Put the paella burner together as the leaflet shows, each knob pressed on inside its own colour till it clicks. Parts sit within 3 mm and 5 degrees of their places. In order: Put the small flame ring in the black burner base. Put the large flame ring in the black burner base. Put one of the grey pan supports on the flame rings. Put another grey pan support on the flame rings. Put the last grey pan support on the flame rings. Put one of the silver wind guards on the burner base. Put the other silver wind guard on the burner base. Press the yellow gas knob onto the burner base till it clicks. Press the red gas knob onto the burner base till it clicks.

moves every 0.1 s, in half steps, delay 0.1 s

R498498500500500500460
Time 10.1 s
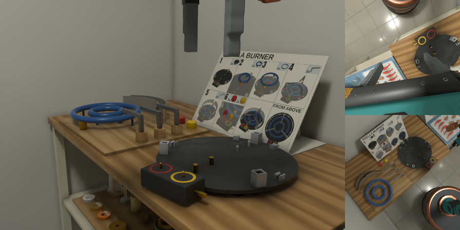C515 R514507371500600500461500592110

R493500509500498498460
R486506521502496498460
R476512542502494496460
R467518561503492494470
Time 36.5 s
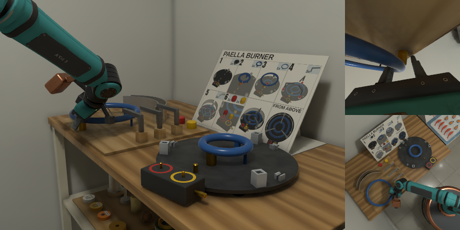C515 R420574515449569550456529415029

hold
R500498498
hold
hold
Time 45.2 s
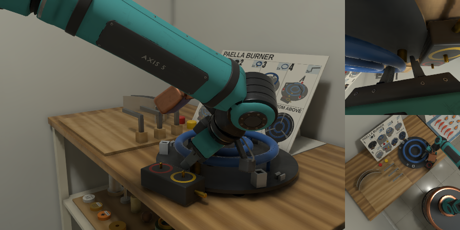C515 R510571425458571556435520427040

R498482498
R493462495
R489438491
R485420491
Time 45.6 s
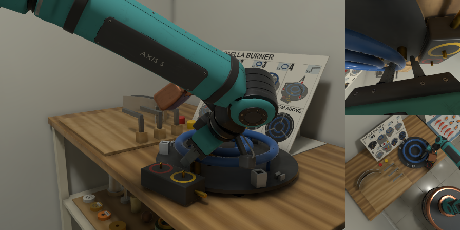C515 R510568424458571556435520427040

R475416512500502502500
R465422537499506506500
R450444575499508510500
R437468600499510512500
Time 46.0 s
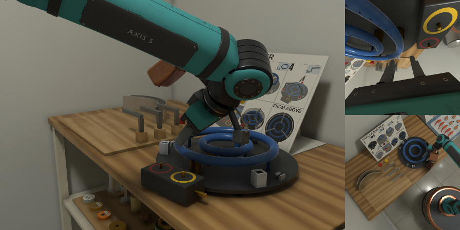C515 R506556427458571557433518428040

R428484619501512514500
R425492627501512516500
R425496629501512516500
R425496629503512516500
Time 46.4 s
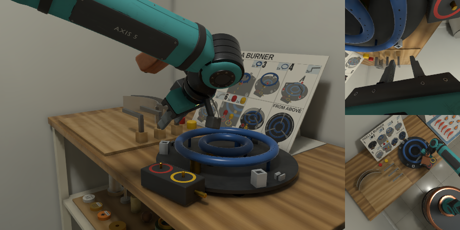C515 R495553448456567559427512432040

R425496629503512516500
R425496627503512516500
R427496625503512516500
R429496621503512516500
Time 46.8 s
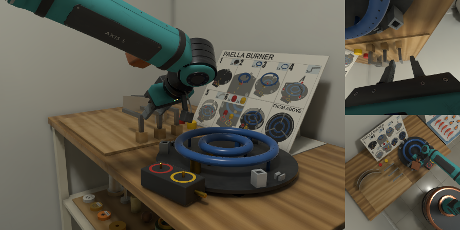C515 R485553466455564562423507437040

R435496608503510514500
R446496593503510512500
R458496572503508510500
R469496553
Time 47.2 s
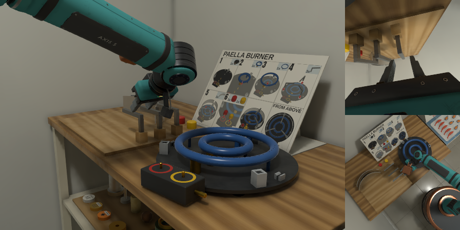C515 R475553483454560565419502441040

R481496532
R489498515502502502500
hold
hold
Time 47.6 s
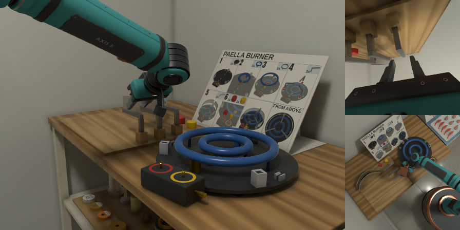C515 R472553488453558567418500443040

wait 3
R500496496
R499496494
hold
R500498496
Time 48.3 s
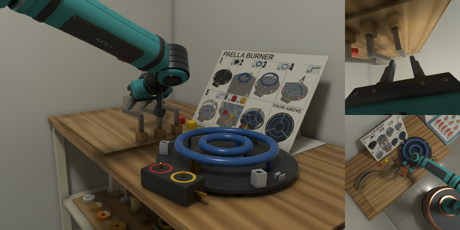C515 R472553488454558567418500443040

hold
hold
R500508498500500500488
R498522498
R498536498
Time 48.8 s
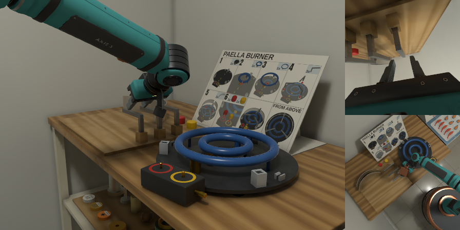C515 R472554488454558567418500443027

R498542498
R498540498
R500532498
R500520498
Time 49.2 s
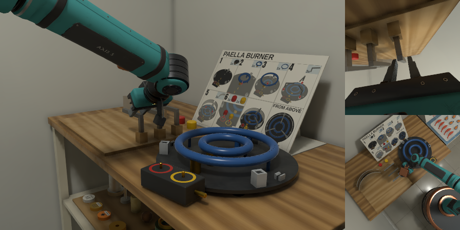C515 R472559488453558567418500443028

hold
hold
hold
hold
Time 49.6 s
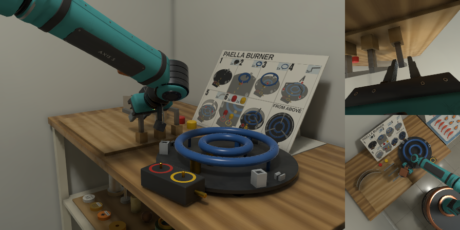C515 R472562488454558567418500443028

R498498498502500500472
hold
hold
hold
hold
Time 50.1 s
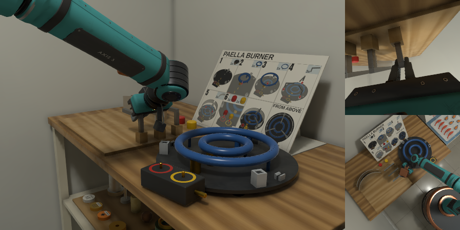C515 R472562488454558567418501443012

hold
R500480498
R500462498
R498434498
R498418496
R503414494500510500500
